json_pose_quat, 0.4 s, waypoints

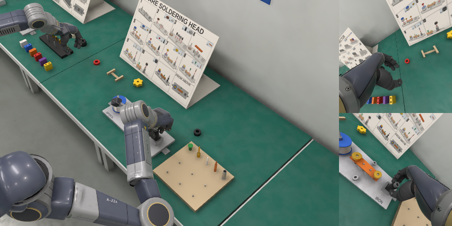R 546 -110 65, 0 1 -100, 98 18 0, 19, tips 15 29 125, 24 65 125, 6 62 125, -10 43 56, -22 42 51. L 553 397 128, -1 0 -100, -97 -26 1, 36, tips 15 -22 125, 24 -72 125, 7 -72 126, -10 -40 66, -21 -39 60. Base. Camera 10 -756 1097, 45 49 -74, 73 -68 0
{"right": {"position": [0.546, -0.110, 0.065], "rotation": [0.004, -0.640, -0.768, -0.004], "gripper": 0.019, "thumb": [0.015, 0.029, 0.125], "index": [0.024, 0.065, 0.125], "middle": [0.006, 0.062, 0.125], "ring": [-0.010, 0.043, 0.056], "little": [-0.022, 0.042, 0.051]}, "left": {"position": [0.553, 0.397, 0.128], "rotation": [0.004, 0.793, -0.609, -0.002], "gripper": 0.036, "thumb": [0.015, -0.022, 0.125], "index": [0.024, -0.072, 0.125], "middle": [0.007, -0.072, 0.126], "ring": [-0.010, -0.040, 0.066], "little": [-0.021, -0.039, 0.060]}, "base": [0.000, 0.000, 0.000]}

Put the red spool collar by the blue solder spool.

{"right": {"position": [0.544, -0.116, 0.106], "rotation": [0.005, -0.645, -0.764, -0.004], "gripper": 0.030, "thumb": [0.015, 0.024, 0.125], "index": [0.024, 0.069, 0.125], "middle": [0.006, 0.069, 0.125], "ring": [-0.010, 0.040, 0.062], "little": [-0.022, 0.039, 0.056]}, "left": {"position": [0.627, 0.395, 0.062], "rotation": [0.001, 0.791, -0.612, 0.002], "gripper": 0.035}}
